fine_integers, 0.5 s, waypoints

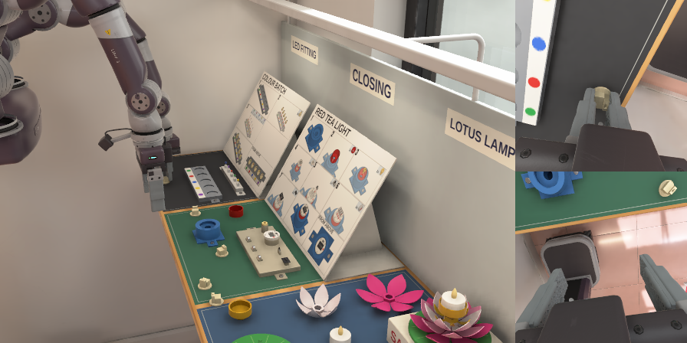R 376 -297 160, 1 0 -100, 0 -100 0, 94. L 461 123 24, -1 0 -100, -99 -13 0, 17. Base. Camera 236 -1475 700, 28 88 -39, 95 -31 -2
37554,-29705,15986,31380,26,116,9400,46130,12325,2404,23645,-20678,-102,1747,0,0,0

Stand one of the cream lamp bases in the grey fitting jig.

37553,-29768,15961,31416,2,-15,9400,46768,12548,6186,23712,-20548,-150,23,0,0,0
